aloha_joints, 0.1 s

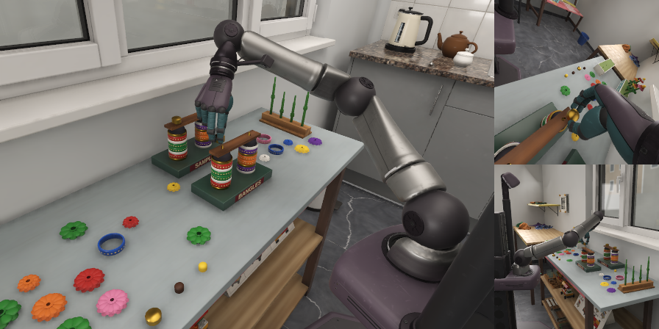R joints 14 68 100 62 -37 101 -73, 488 253 182, 1 0 -100, -71 70 0, 22, tips 15 29 124, 24 66 125, 6 66 125, -10 43 56, -22 42 51. Torso joints 468. Base. Camera -120 596 536, 69 -49 -53, -54 -84 8
[0.243, 1.180, 1.749, 1.074, -0.646, 1.764, -1.281, 0.23, 0.015, 0.029, 0.124, 0.024, 0.066, 0.125, 0.006, 0.066, 0.125, -0.010, 0.043, 0.056, -0.022, 0.042, 0.051, 0.468, 0.000, 0.000, 0.000]

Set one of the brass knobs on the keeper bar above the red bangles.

[0.250, 1.183, 1.748, 1.083, -0.648, 1.760, -1.283, 0.07, 0.016, 0.036, 0.122, 0.023, 0.062, 0.124, 0.006, 0.063, 0.124, -0.010, 0.043, 0.056, -0.021, 0.041, 0.051, 0.468, 0.000, 0.000, 0.000]
